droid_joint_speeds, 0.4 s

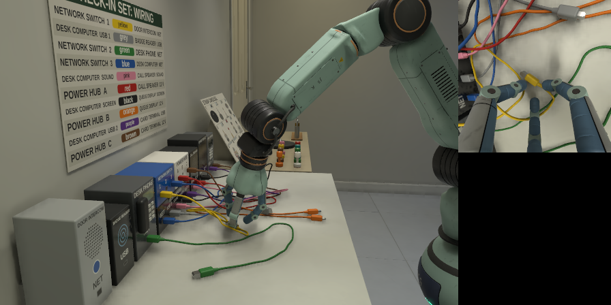R joints -19 15 106 149 -41 78, 491 96 37, 26 -20 -94, -75 58 -33, 30, tips 0 -23 147, 20 11 147, -20 12 146. Torso joints 115. Base. Camera 354 903 381, 18 -96 -22, -98 -19 -1

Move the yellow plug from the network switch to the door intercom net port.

[0.11, 0.09, -0.11, 0.33, -0.03, -0.33, 0.79, 0.000, 0.000, 0.000, 0.000, 0.000, 0.000, 0.000, 0.000, 0.000, 0.000, 0.000, 0.000, 0.000]
